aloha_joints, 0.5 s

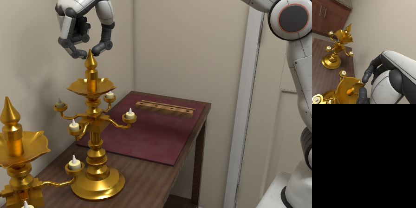R joints -21 18 56 -1 99 -81, 575 322 1108, 0 0 -100, 28 96 0, 5, tips 24 46 155, 27 82 157, 10 63 99, -14 58 88, -30 58 80. Torso joints 306. Base. Camera -1 868 1345, 52 -75 -42, -82 -58 2
[-0.361, 0.311, 0.986, -0.024, 1.725, -1.419, 0.04, 0.024, 0.046, 0.155, 0.027, 0.082, 0.157, 0.010, 0.063, 0.099, -0.014, 0.058, 0.088, -0.030, 0.058, 0.080, 0.306, 0.000, 0.000, 0.000]

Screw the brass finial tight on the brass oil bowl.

[-0.361, 0.311, 0.985, -0.024, 1.724, -1.419, 0.00, 0.016, 0.058, 0.154, 0.034, 0.070, 0.155, 0.010, 0.063, 0.099, -0.014, 0.058, 0.088, -0.031, 0.058, 0.079, 0.306, 0.000, 0.000, 0.000]
